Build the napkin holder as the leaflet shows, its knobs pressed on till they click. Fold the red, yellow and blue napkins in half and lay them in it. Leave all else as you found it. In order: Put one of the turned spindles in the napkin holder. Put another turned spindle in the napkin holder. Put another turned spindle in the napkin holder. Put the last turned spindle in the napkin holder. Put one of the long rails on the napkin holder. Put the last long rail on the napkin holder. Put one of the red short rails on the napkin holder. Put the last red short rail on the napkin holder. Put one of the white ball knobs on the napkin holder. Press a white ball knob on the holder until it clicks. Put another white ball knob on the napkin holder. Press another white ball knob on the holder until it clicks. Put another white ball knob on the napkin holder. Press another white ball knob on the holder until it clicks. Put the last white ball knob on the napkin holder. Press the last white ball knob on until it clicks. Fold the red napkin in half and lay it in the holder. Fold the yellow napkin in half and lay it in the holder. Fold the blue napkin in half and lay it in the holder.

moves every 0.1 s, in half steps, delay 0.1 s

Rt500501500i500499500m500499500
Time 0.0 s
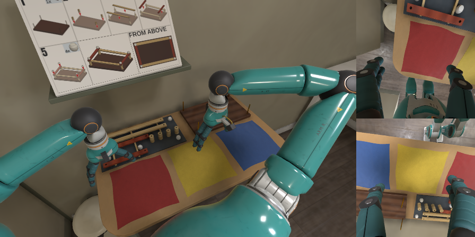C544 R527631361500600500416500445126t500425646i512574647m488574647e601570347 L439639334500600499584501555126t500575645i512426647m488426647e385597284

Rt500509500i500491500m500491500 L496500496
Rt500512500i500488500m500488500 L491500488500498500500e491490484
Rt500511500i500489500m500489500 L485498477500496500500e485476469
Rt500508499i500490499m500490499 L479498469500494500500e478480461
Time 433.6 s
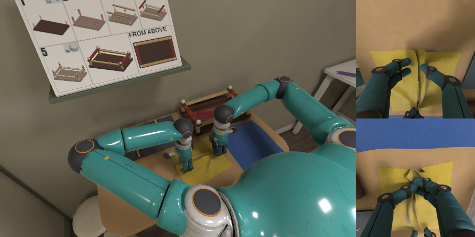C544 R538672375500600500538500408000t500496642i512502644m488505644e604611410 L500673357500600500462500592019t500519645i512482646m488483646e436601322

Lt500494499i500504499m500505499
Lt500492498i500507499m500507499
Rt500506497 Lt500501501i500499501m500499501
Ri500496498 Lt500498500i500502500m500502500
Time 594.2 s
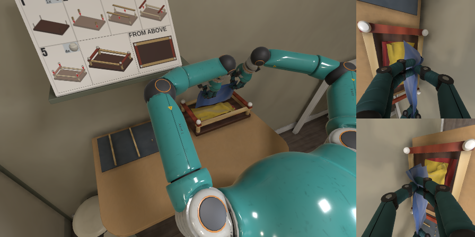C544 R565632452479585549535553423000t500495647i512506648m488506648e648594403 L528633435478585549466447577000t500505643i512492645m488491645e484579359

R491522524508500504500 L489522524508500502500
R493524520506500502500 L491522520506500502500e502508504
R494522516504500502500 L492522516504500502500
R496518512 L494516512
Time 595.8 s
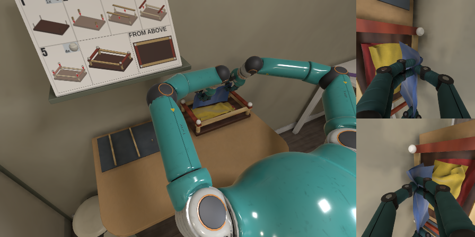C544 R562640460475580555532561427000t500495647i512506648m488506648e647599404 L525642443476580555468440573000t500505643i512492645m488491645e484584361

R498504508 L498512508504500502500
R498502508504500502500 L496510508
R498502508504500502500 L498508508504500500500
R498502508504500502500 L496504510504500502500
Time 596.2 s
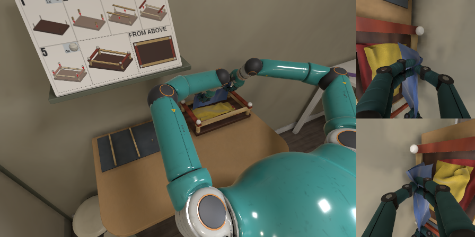C544 R561641461474578557532563429000t500495647i512506648m488506648e647599404 L525644444475578557468438572000t500505643i512492645m488491645e485585361

R496502510504500502500 L496502510504500502500
R496502512504500502500 L496502510504500502500
R498502510 L496504510504500502500
R498500506502500500500 L498502506
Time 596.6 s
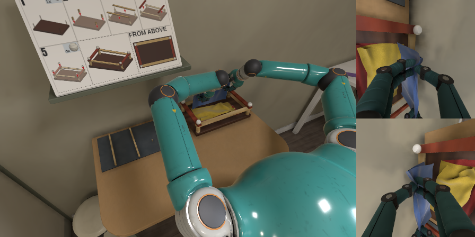C544 R561641464473576559531565431000t500495647i512506648m488506648e647601405 L524645447474576560469435569000t500505643i512492645m488491645e485586362

R500500502
hold
hold
hold
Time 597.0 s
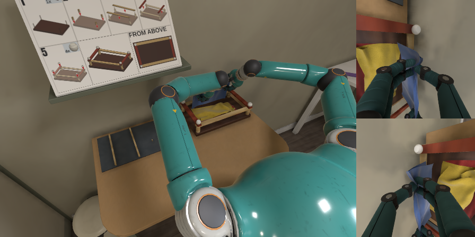C544 R561641464473576560531566431000t500495647i512506648m488506648e647601405 L524645447473575560470434569000t500505643i512492645m488491645e485586362

hold
hold
hold
hold
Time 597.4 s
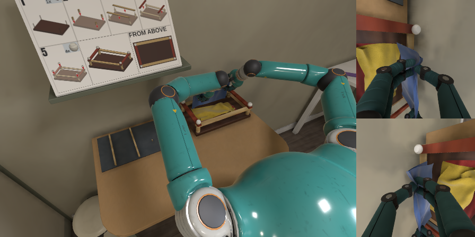C544 R561641464473576560531566431000t500495647i512506648m488506648e647601405 L524645447473575560470434569000t500505643i512492645m488491645e485586362

R500506498 L500506498
R502512498498500500500 L500512498498500498500
R502514496e498496500 L502514496
R502512496498500498500 L502512496498500498500
R504512492496500498500 L504512492496500498500
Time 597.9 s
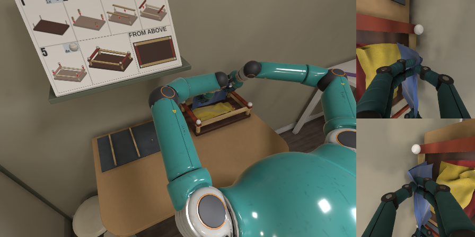C544 R561644463474576559531565430000t500495647i512506648m488506648e647600405 L524647446474576559469435570000t500505643i512492645m488491645e485587362

R504514490494500498500 L504512490494500498500
R506510490494500498500 L504510490494500498500
R506510490494500496500 L506510490494500498500
R506510488494500496500 L506512488494500498500
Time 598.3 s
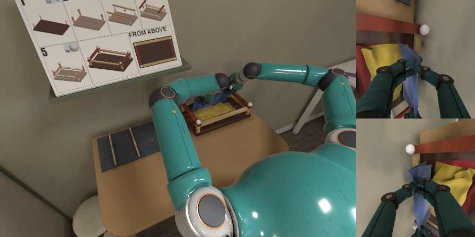C544 R562646461475579556532561428000t500495647i512506648m488506648e647601405 L525650444475579556468439572000t500505643i512492645m488491645e485588362

R504510488494500498500 L506510488492500496500
R506508490492500498500 L504508488492500496500
R506508490492500496500 L504508488492500496500
R506508488492500496500 L506510488492500496500
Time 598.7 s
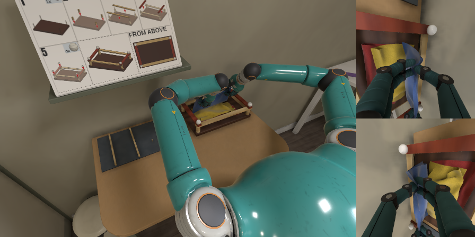C544 R563648459477582552533557425000t500495647i512506648m488506648e648601405 L527652442477583552467444575000t500505643i512492645m488491645e485589362

R506510486492500496500 L506510488492500496500
R506508488492500496500 L506508490492500496500
R504508490492500496500 L504508490494500498500
R502504494 L502504494496500498500
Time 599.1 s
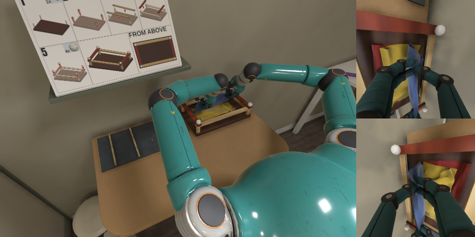C544 R564650456479585547535552422000t500495647i512506648m488506648e647601405 L528654439479586547465448578000t500505643i512492645m488491645e484590362

hold
L500500500
hold
hold
hold
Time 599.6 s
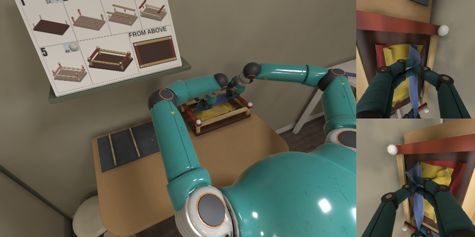C544 R564651455480587546535550421000t500495647i512506648m488506647e647601405 L528655438480587546465450579000t500505643i512492645m488491645e484590362

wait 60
L500496498
R502502500 L500492498
R502502500498500500500 L502488498502500502500
R502502498 L502488496
L500488496
